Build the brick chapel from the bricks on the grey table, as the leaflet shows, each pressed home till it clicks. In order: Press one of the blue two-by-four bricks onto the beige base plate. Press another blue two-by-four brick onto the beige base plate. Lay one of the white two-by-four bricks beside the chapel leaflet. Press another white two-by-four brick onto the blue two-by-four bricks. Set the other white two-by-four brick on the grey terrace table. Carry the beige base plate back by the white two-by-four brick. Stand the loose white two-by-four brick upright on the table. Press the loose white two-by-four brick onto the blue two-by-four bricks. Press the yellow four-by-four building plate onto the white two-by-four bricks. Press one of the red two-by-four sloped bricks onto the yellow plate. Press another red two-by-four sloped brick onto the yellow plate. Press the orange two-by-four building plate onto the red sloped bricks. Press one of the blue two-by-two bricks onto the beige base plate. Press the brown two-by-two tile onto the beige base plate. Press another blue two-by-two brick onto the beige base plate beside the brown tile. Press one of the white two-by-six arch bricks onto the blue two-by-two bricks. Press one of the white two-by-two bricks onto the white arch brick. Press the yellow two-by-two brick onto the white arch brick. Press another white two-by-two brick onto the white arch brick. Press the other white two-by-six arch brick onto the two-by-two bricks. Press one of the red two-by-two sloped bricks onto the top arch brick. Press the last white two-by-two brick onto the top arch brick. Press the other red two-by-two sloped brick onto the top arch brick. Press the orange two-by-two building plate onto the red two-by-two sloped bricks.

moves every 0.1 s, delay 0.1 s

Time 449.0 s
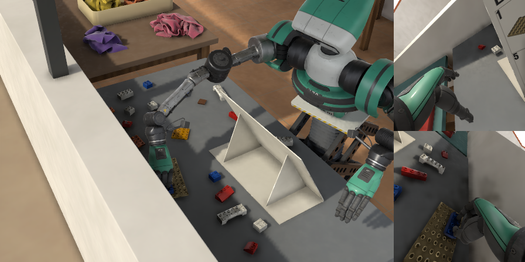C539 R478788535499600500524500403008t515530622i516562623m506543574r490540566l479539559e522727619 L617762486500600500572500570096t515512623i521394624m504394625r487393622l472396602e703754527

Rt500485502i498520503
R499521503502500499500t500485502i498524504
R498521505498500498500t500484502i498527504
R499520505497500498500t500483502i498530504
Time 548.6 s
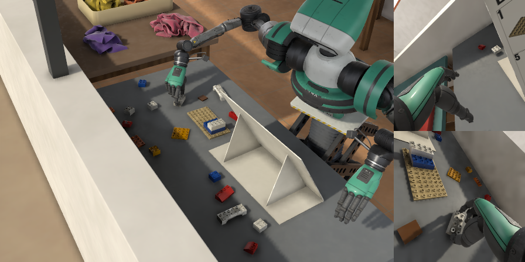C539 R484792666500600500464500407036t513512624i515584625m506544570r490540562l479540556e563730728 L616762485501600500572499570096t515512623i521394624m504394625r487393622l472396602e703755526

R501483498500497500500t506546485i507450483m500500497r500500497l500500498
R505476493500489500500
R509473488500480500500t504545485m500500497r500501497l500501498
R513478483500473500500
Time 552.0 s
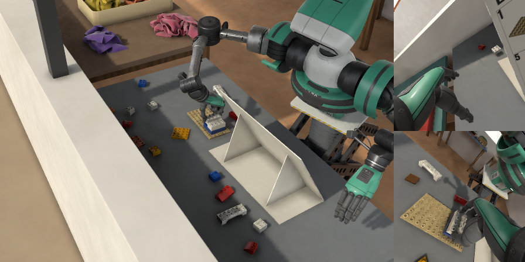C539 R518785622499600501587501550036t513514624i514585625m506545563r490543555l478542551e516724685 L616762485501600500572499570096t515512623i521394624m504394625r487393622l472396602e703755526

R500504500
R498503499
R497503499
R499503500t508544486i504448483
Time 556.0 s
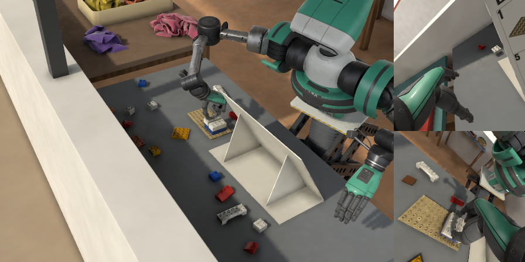C539 R520780620500600500587500550021t515521624i515571625m506544574r490541566l479539560e516724684 L616762485501600500572499570096t515512623i521394624m504394625r487393622l472396602e703755526

Ri499506501m500500501
Rt499487503i498514503l500500501
R500503500
R500506500
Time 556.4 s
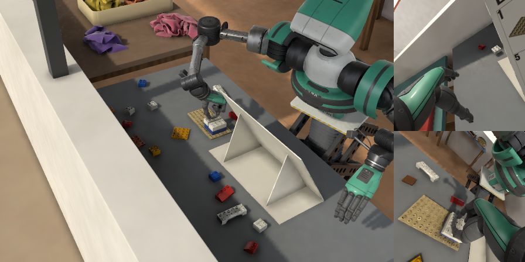C539 R520780620500600500587500550017t515525624i515569625m507544574r490540566l478539559e516724684 L616762485501600500572499570096t515512623i521394624m504394625r487393622l472396602e703755526

R500511501
R500514501
R500518501
R500521501500500500500i500501501
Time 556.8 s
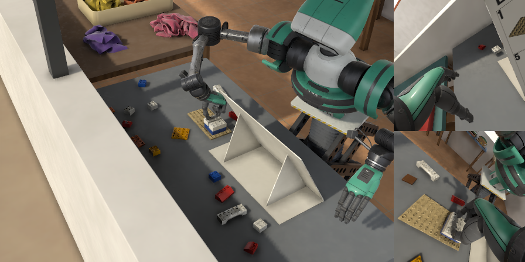C539 R520781620499600499587501550021t515521624i515571625m507544575r490540566l478539559e516724684 L616762485501600500572499570096t515512623i521394624m504394625r487393622l472396602e703755526

R500522501499500503500
R500522501497500506500t500505500i500498501m500500499
R497503499500500499500t501513498i501493499m500500497r500501498l501500498
Rt502520496i502488498r500500497
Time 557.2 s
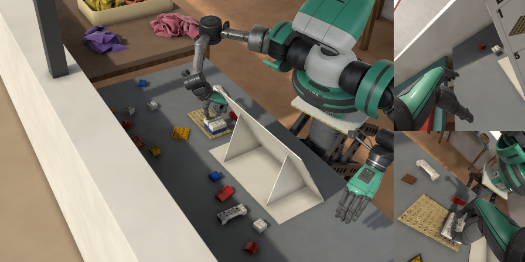C539 R521781621496600498586505550021t515520624i515568623m507544574r490540566l478539559e516724686 L617763485500600500572499570096t515512623i521394624m504394625r487393622l472396602e703755526

Rt501516496i502486497m500500497l501500497
Ri501491498m500500497r500500497 L500500500
Rt500508498i501491498m500500497r500500497l501500498
R501500501t500504499i500496499m500500497r500500497l500500498
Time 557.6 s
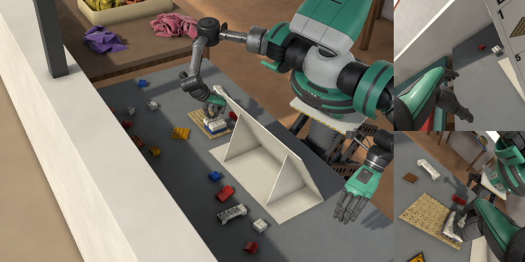C539 R519782620499600499586501550003t516535622i516560623m507544570r490540563l479539556e516725685 L616763485501600500572499570096t515512623i521394624m504394625r487393622l472396602e703755526

R499503500t499500500i500499500m500500497r500500497l500500498
R499504500t500498501i500503501m500500497l500500498
R500502500t500496501i500504501m500500497r500501498l500501498
R500500500t500491501i499508501m500500499l500501499
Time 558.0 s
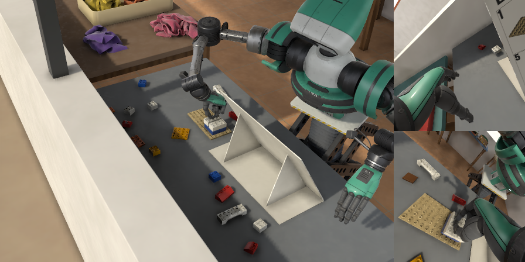C539 R519782620499600499586502550003t516535622i516560623m507544567r490540560l479539554e516724685 L616763485501600500572499570096t515512623i521394624m504394625r487393622l472396602e703755526

R500499500m500500501r499502500l500501501
R500499500t499494501i499506501m500500502r500501501l500500501
Rt499495501m500500504r500500503l500500502
Rm500500506r500500504l500500503
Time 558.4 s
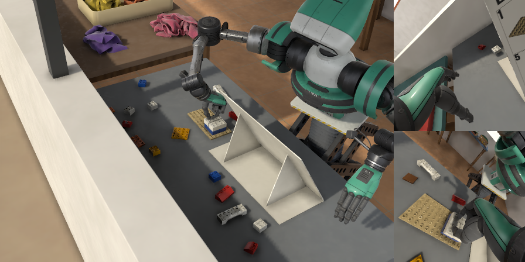C539 R519782620499600499586502550012t516528623i516566624m507544567r490541559l478541554e516724685 L616763485501600500572499570096t515512623i521394624m504394625r487393622l472396602e703755526

Rt499496501i499504501m500500502r500500504l500500503
Rt499495501m499500502r500501503l500500503
Ri499505501m499500502r500500502
Rt499494501i499506501r500500502
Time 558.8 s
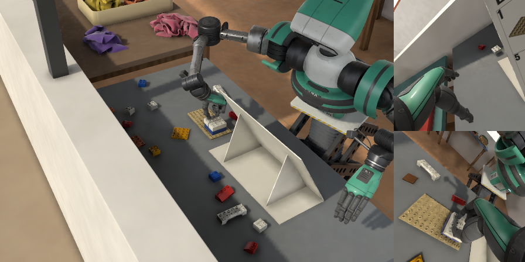C539 R519782620498600499586502550013t515528623i515566625m506544571r490542564l478540557e516724685 L616763485501600500572499570096t515512623i521394624m504394625r487393622l472396602e703755526

R500501500t499493501m500500502l500499501
R500500500t499492502i499507501m500500502r500499501
R500499500t499492502i499507501r500499501
R500496500t500498501l501500501
R500494500t501502500i500499500l501500501
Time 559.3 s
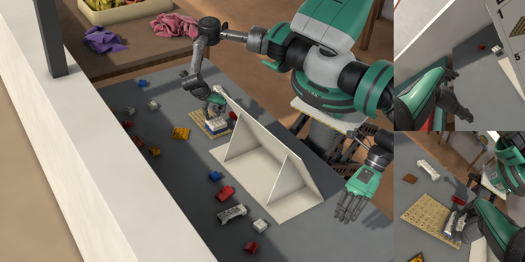C539 R519781620499600499586502550023t514520625i515572626m506543574r490541566l478539559e516724685 L616763485501600500572499570096t515512623i521394624m504394625r487393622l472396602e703755526

Rt501504499i501497500
R501499500
Ri500498500
hold
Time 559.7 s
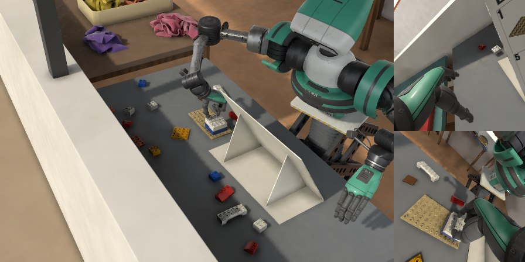C539 R519779620499600499586502550019t515523624i516571626m506543574r490540566l479539560e516724685 L616763485501600500572499570096t515512623i521394624m504394625r487393622l472396602e703755526

Rt500496500i500503500
R500500500t500491500i500509500
Rt500486500i500514500
Rt500483500i500517500
Rt500486500
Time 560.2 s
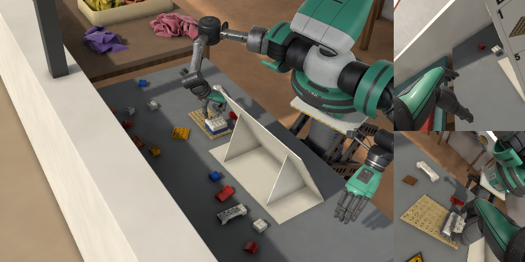C539 R519779620499600499586502550034t515513624i515582626m506543574r490540566l479539560e516724685 L616763485501600500572499570096t515512623i521394624m504394625r487393622l472396602e703755526

hold
hold
Rt500499500
R500500501
hold
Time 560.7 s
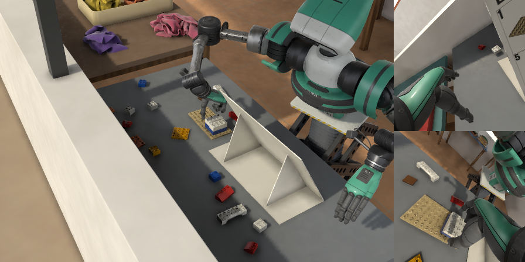C539 R519779621499600499586502550050t515502624i515591626m506543574r490540566l479539560e516724685 L616763485501600500572499570096t515512623i521394624m504394625r487393622l472396602e703755526

R500500500
R500500500
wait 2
R500501500500499500500
R500501500500493500500
R500501500500485500500
R501501500501475500500
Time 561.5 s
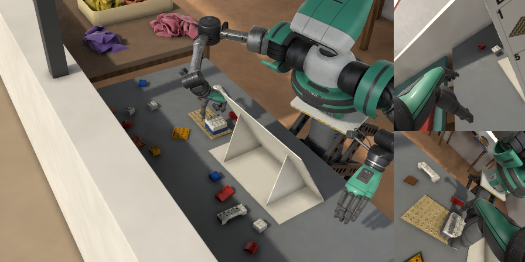C539 R519779621499600498585502553050t515502624i515591626m506543574r490540566l479539560e516724685 L616763485501600500572499570096t515512623i521394624m504394625r487393622l472396602e703755526

R501501500501467501500
R501501500500463500500e495495484
R500501500500463500500e496488487
R500501501501463500500e498483488
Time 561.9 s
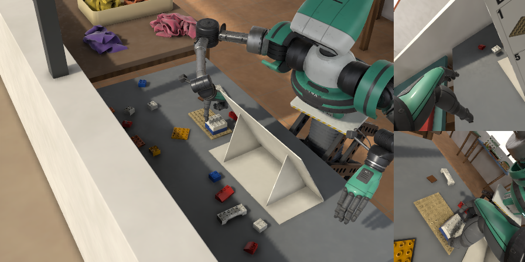C539 R520779620499600498555502583050t515502624i515591626m506543574r490540566l479539560e514723679 L616763485501600500572499570096t515512623i521394624m504394625r487393622l472396602e703755526

R501501501501463500500e499482491
R501501501500464500500e500485495
R501503501500464500500e500491498
R500501499500463500500e501490501
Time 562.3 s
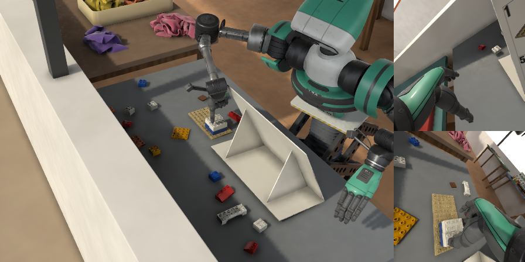C539 R520779621499600499506501600050t515502624i515591626m506543574r490540566l479539560e513717676 L616763485501600500572499570096t515512623i521394624m504394625r487393622l472396602e703755527

R501500500501463500500e502487503
R501501501501463500500
R501501500500463500500
R501502500500464500500
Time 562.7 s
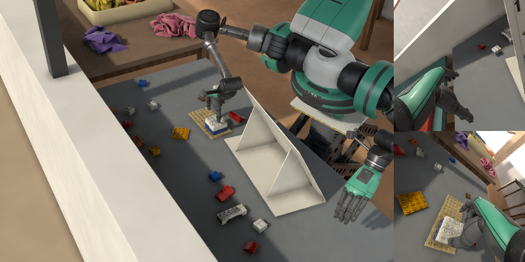C539 R520779621500600499455500589050t515502624i515591626m506543574r490540566l479539560e514713677 L616763485501600500572499570096t515512623i521394624m504394625r487393622l472396602e703755526

R501502500500464500500e507504520
R500501500500471500500
R500500500500485500500
hold
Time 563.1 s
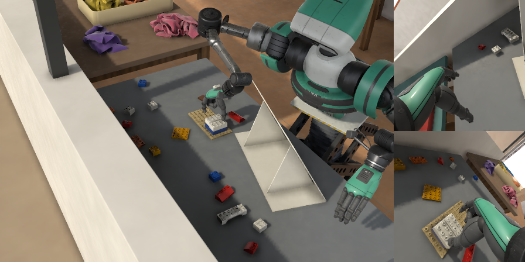C539 R520780620500600500418500558050t515502624i515591626m506543574r490540566l479539560e516714685 L616762485501600500572499570096t515512623i521394624m504394625r487393622l472396602e703754526

hold
R500501500t500502500i500499500
Rt500505500i500497500
hold
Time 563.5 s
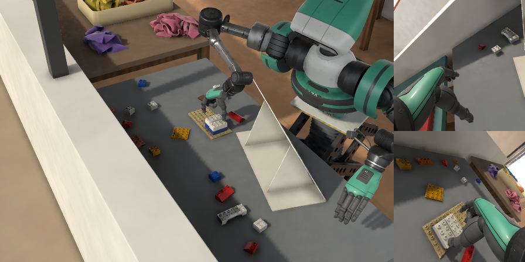C539 R520780620500600500416500555050t515502624i515591626m506543574r490540566l479539560e517715685 L616763485501600501572499570096t515512623i521394624m504394625r487393622l472396602e703755526

Rt500504500i499497500
Rt500504500i500497500
Rt500504500i500497500
Rt500504500i500497500
Rt500504500i500497500
Ri500497500
